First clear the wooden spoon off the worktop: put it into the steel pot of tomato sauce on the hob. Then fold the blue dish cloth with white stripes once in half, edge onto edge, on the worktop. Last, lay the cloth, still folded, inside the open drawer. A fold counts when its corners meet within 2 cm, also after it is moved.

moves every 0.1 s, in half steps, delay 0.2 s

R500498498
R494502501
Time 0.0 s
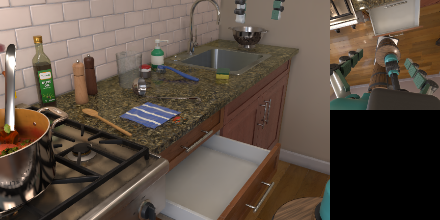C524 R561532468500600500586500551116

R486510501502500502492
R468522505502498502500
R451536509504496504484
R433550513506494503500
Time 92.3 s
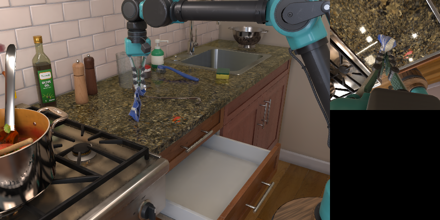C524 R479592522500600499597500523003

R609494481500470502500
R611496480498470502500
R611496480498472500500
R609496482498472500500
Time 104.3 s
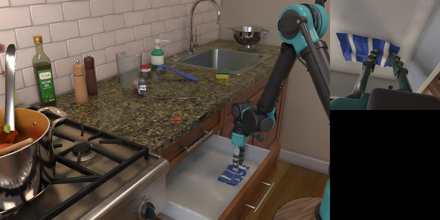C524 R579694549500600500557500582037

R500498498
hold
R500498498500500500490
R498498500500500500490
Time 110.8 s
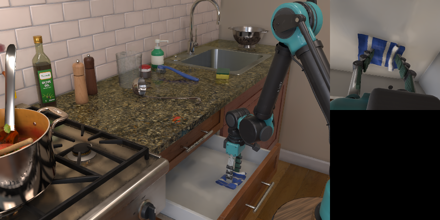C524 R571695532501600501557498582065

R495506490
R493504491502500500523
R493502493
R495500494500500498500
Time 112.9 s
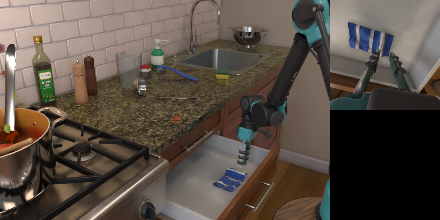C524 R581684538492600494557509582029

R535500512503502514493
R531500511501500512500
R525500507501500510500
R514500503
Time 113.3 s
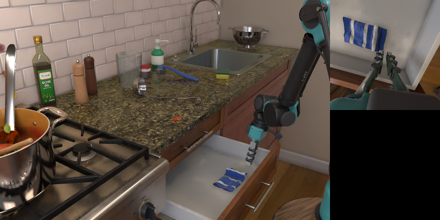C524 R589684541482598495557515581010

R504498500502500502500
hold
hold
R496502496499500492500
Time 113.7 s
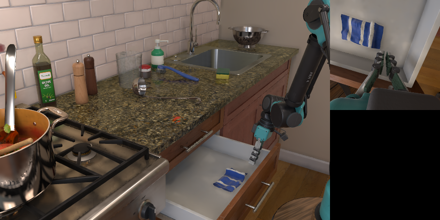C524 R593685543476597495555517581006

R494506497500500484505
R489508495504500477500
R487510493505500473508
R485514492505500473500
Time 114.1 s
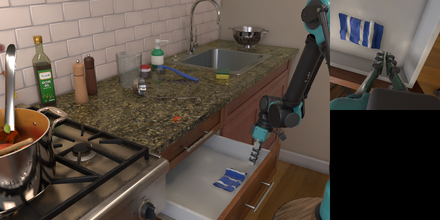C524 R592686543481598496556514581006

R487516489504500477500
R489518487
R491518489500500496500
R495516492
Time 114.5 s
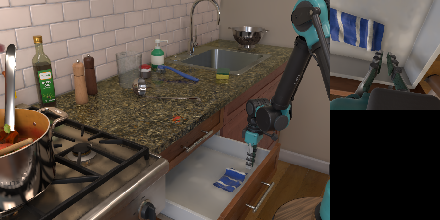C524 R590689541499600499558501582014

R498516496
R500514498
R500510498
hold
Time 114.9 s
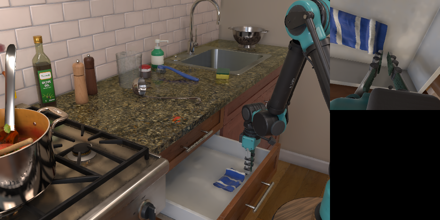C524 R588693540501600499558500582014

hold
R502492502
R505484506
R509484513
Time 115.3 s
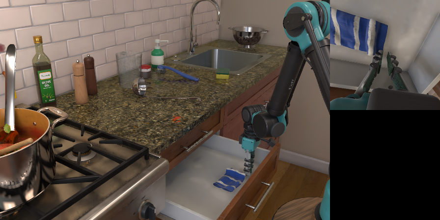C524 R588694540501600498558501582014

R514492519
R514502517
R509510509
R502512504
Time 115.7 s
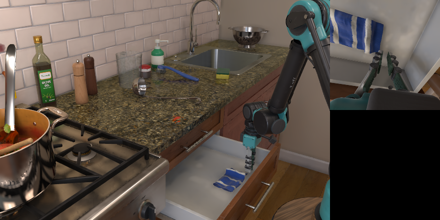C524 R590692542501600498558501582014

R500510502
R500506500
hold
hold
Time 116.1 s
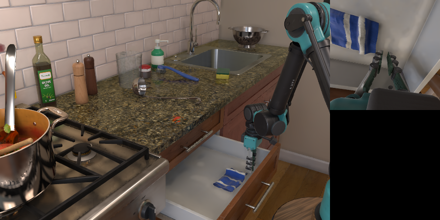C524 R591695544501600499558501582014

R498490498500500500503
R494476497500500502510
R487460491
R476454486500500502514
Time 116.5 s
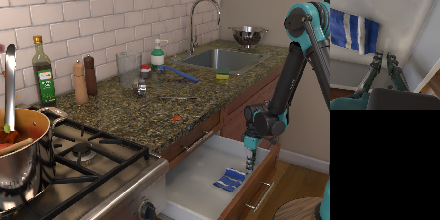C524 R591694544501600499558500582014

R466466479498500504500
R457482474498500504512
R457494472496500502500
R459500474496500502500
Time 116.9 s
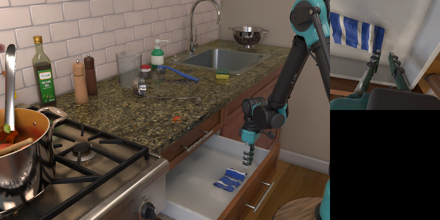C524 R586687542499600498558502582028

R472512481
R487522487
R495526494
R498524498
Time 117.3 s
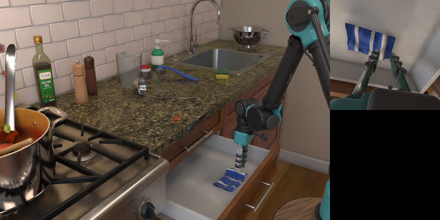C524 R578688537498600497558504582032

R500520498
R500514498
R502506498
hold
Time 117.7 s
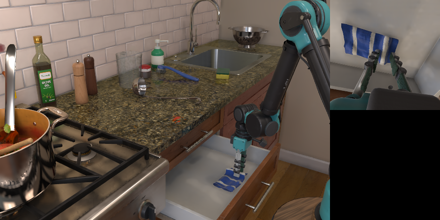C524 R577693536497600496558504582032

hold
hold
R500502498502500498500
R498502498506500495500
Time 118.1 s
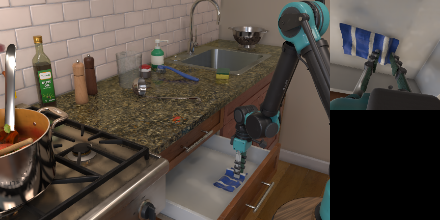C524 R578694536498600497558504582032

R498502498506500497500
hold
hold
R500500500498500500510
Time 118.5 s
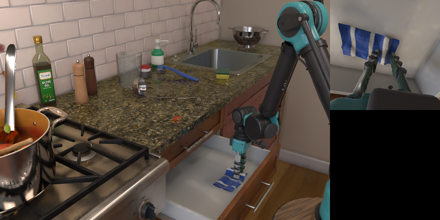C524 R577694536500600500558500582032

R500502502498500500520
R502502504
R507502505500500500530
R507502507
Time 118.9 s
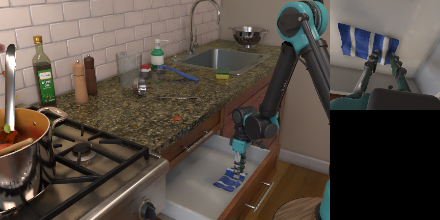C524 R577694536500600499558501582032

R505502510
R505502508
R506502503
R504500502
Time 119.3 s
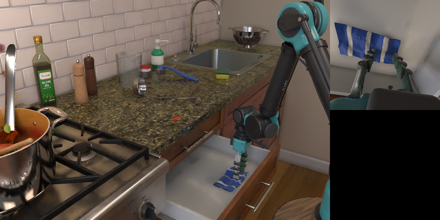C524 R578695538500600499558501582058

R500500502
R498500500500500500497
R498500500502500500508
R500500500
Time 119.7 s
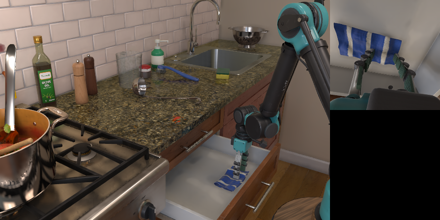C524 R579695538500600499558501582061

hold
R500500500500500500500
R500500500500500500510
hold
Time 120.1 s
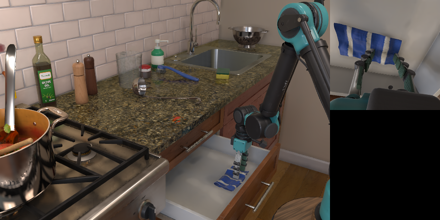C524 R579695539500600499558501582060

R500500498500500500492
R500498498500500500490
hold
hold
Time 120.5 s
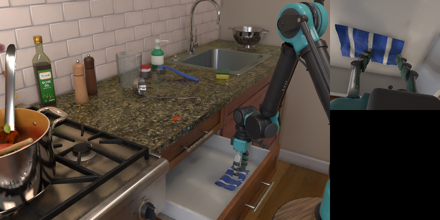C524 R579695539500600499558501582071

R500492498
R500484498500500500512
R498464496
R493440495500500500520
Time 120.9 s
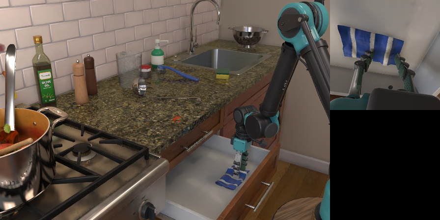C524 R579694539500600500558500582061

R485424488
R476416480500500500521
R469412473
R463410470502500502521
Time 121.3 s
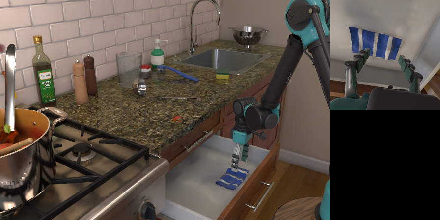C524 R577684538500600499558501582086

R463414472
R465422474500500502509
R474440479
R482460484
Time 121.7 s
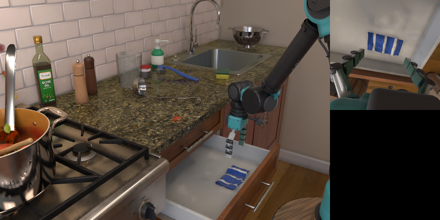C524 R571667533500600500558500582111

R491478491
R496490496
hold
hold
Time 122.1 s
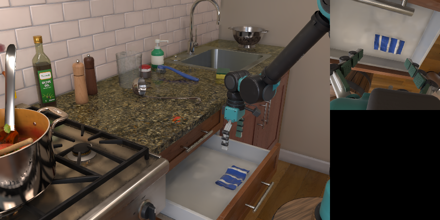C524 R566656529500600500558501582116

hold
hold
hold
hold
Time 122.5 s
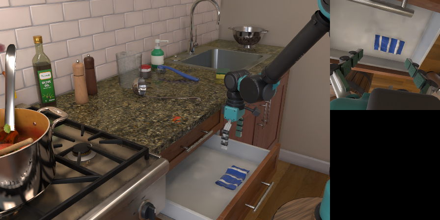C524 R565656529499600500558501582116

hold
hold
hold
hold
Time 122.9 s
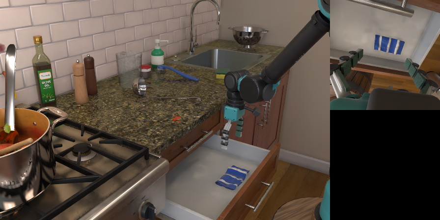C524 R565656529499600500558501582116

done
